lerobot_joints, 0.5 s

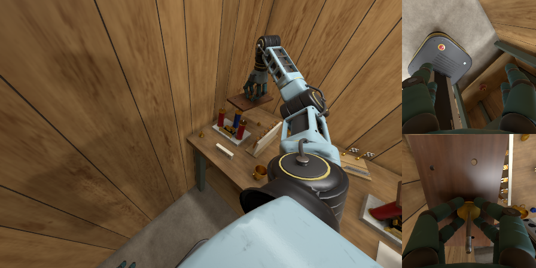R joints 64 76 -32 55 -116 112 -17, 393 -661 1028, -1 -1 -100, -98 20 1, 14, tips 19 -15 130, 19 15 130, -19 15 130, -19 -15 130. L joints -42 12 0 132 -150 81 -40, 240 171 709, 11 -37 -92, 67 -65 34, 112, tips 19 66 131, 19 -66 131, -19 -66 131, -19 66 131. Torso joints 672. Base. Head -42 45. Camera 112 -57 1374, 53 -47 -71, -67 -74 0
{"right_j1.pos": 64.4, "right_j2.pos": 75.6, "right_j3.pos": -32.5, "right_j4.pos": 55.3, "right_j5.pos": -116.0, "right_j6.pos": 112.3, "right_j7.pos": -17.2, "right_grip.pos": 13, "right_thumb_x.pos": 19.1, "right_thumb_y.pos": -15.2, "right_thumb_z.pos": 129.6, "right_index_x.pos": 18.6, "right_index_y.pos": 15.4, "right_index_z.pos": 129.8, "right_middle_x.pos": -18.6, "right_middle_y.pos": 14.8, "right_middle_z.pos": 130.1, "right_ring_x.pos": -18.6, "right_ring_y.pos": -15.2, "right_ring_z.pos": 130.1, "left_j1.pos": -41.7, "left_j2.pos": 11.7, "left_j3.pos": 0.0, "left_j4.pos": 132.2, "left_j5.pos": -150.1, "left_j6.pos": 80.8, "left_j7.pos": -40.1, "left_grip.pos": 100, "left_thumb_x.pos": 18.6, "left_thumb_y.pos": 66.1, "left_thumb_z.pos": 131.1, "left_index_x.pos": 18.6, "left_index_y.pos": -66.1, "left_index_z.pos": 131.0, "left_middle_x.pos": -18.6, "left_middle_y.pos": -66.1, "left_middle_z.pos": 131.0, "left_ring_x.pos": -18.6, "left_ring_y.pos": 66.1, "left_ring_z.pos": 131.0, "t1.pos": 671.6, "forward.pos": 0.0, "left.pos": 0.0, "turn_left.pos": 0.0, "pan.pos": -41.9, "tilt.pos": 44.9}

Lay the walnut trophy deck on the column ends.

{"right_j1.pos": 59.6, "right_j2.pos": 71.0, "right_j3.pos": -30.4, "right_j4.pos": 57.0, "right_j5.pos": -116.1, "right_j6.pos": 109.9, "right_j7.pos": 32.6, "right_grip.pos": 0, "right_thumb_x.pos": 18.1, "right_thumb_y.pos": 1.5, "right_thumb_z.pos": 121.8, "right_index_x.pos": 20.6, "right_index_y.pos": -11.6, "right_index_z.pos": 115.8, "right_middle_x.pos": -16.6, "right_middle_y.pos": -13.2, "right_middle_z.pos": 115.1, "right_ring_x.pos": -16.6, "right_ring_y.pos": 11.8, "right_ring_z.pos": 116.1, "left_j1.pos": -41.7, "left_j2.pos": 11.7, "left_j3.pos": 0.1, "left_j4.pos": 132.2, "left_j5.pos": -150.0, "left_j6.pos": 80.7, "left_j7.pos": -40.1, "left_grip.pos": 100, "left_thumb_x.pos": 18.6, "left_thumb_y.pos": 66.1, "left_thumb_z.pos": 131.0, "left_index_x.pos": 18.6, "left_index_y.pos": -66.1, "left_index_z.pos": 131.0, "left_middle_x.pos": -18.6, "left_middle_y.pos": -66.1, "left_middle_z.pos": 131.0, "left_ring_x.pos": -18.6, "left_ring_y.pos": 66.1, "left_ring_z.pos": 131.0, "t1.pos": 671.7, "forward.pos": 0.1, "left.pos": 0.1, "turn_left.pos": 0.0, "pan.pos": -41.9, "tilt.pos": 44.9}
